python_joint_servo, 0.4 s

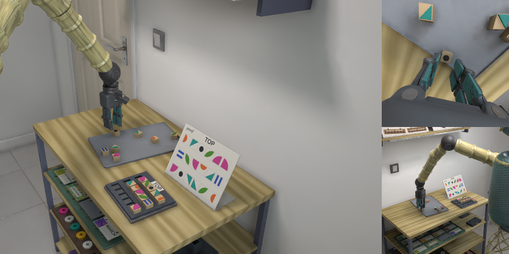R joints 118 -20 -12 90 -141 34 89, 808 -132 61, 1 1 -100, -94 35 -1, 34. Torso joints 702. Base. Camera -412 -933 825, 83 30 -47, 36 -93 4
arm.servo_j([2.063, -0.350, -0.217, 1.562, -2.468, 0.600, 1.558])
arm.gripper.move(0.034)
torso.move(0.702)
base.move(0.000, 0.000, 0.000)

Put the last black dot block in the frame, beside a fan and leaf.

arm.servo_j([2.027, -0.355, -0.226, 1.542, -2.461, 0.583, 1.551])
